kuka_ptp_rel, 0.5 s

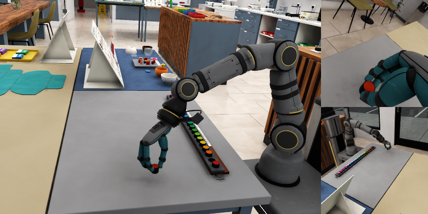R joints 42 14 47 104 17 33 -18, 526 78 842, -6 25 -97, 98 20 0, 14, tips 13 25 104, 20 51 106, 5 52 105. Torso joints 344. Base. Camera 700 678 1280, -26 -88 -40, -97 25 7

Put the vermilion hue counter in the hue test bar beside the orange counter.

PTP_REL {A1 9.12, A2 -27.60, A3 -6.44, A4 19.86, A5 34.07, A6 15.42, A7 -32.10}
GRIP(0.4)
